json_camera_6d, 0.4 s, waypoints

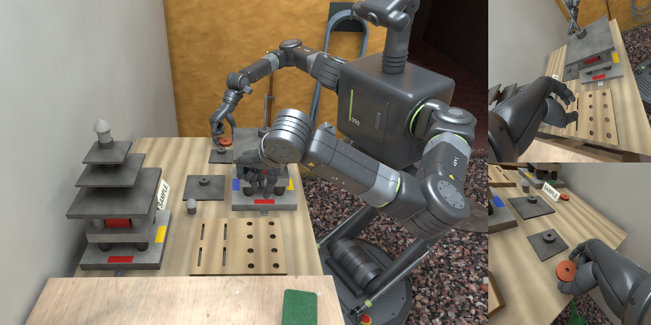R -71 -86 1354, 18 94 29, -86 29 -42, 37, tips 16 11 124, 16 83 125, 6 44 74, -10 40 66, -21 39 59. L 41 58 807, 0 83 56, 46 50 -73, 20, tips 15 -29 125, 23 -64 125, 7 -64 125, -10 -40 66, -21 -39 59. Base. Camera 700, 0 -83 -56
{"right": {"position": [-0.071, -0.086, 1.354], "rotation": [0.477, 0.177, -0.861, -0.861, 0.290, -0.418], "gripper": 0.037, "thumb": [0.016, 0.011, 0.124], "index": [0.016, 0.083, 0.125], "middle": [0.006, 0.044, 0.074], "ring": [-0.010, 0.040, 0.066], "little": [-0.021, 0.039, 0.059]}, "left": {"position": [0.041, 0.058, 0.807], "rotation": [0.886, -0.258, 0.384, 0.463, 0.502, -0.731], "gripper": 0.020, "thumb": [0.015, -0.029, 0.125], "index": [0.023, -0.064, 0.125], "middle": [0.007, -0.064, 0.125], "ring": [-0.010, -0.040, 0.066], "little": [-0.021, -0.039, 0.059]}, "base": [0.000, 0.000, 0.000]}

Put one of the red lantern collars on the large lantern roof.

{"right": {"position": [-0.070, -0.085, 1.355], "rotation": [0.477, 0.177, -0.861, -0.861, 0.289, -0.418], "gripper": 0.042, "thumb": [0.014, 0.007, 0.124], "index": [0.015, 0.086, 0.125], "middle": [0.006, 0.044, 0.074], "ring": [-0.010, 0.040, 0.066], "little": [-0.021, 0.040, 0.060]}, "left": {"position": [0.041, 0.058, 0.807], "rotation": [0.886, -0.258, 0.384, 0.463, 0.502, -0.730], "gripper": 0.020, "thumb": [0.015, -0.029, 0.124], "index": [0.023, -0.064, 0.125], "middle": [0.007, -0.064, 0.126], "ring": [-0.010, -0.040, 0.066], "little": [-0.021, -0.039, 0.059]}, "base": [0.000, 0.000, 0.000]}
